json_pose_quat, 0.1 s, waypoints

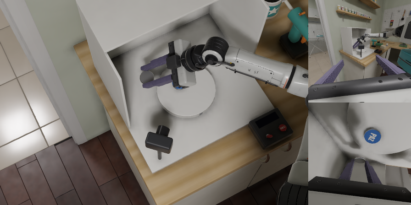R 513 -547 943, 70 16 -70, -39 90 -19, 42. L 443 74 1085, -3 -98 -18, -99 0 15, 128. Camera 267 66 2315, 14 -36 -92, -95 -30 -2
{"right": {"position": [0.513, -0.547, 0.943], "rotation": [0.390, -0.223, 0.893, -0.008], "gripper": 0.042}, "left": {"position": [0.443, 0.074, 1.085], "rotation": [0.492, 0.576, -0.509, 0.408], "gripper": 0.128}}

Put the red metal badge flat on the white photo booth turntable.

{"right": {"position": [0.504, -0.544, 0.947], "rotation": [0.387, -0.311, 0.867, -0.042], "gripper": 0.032}}
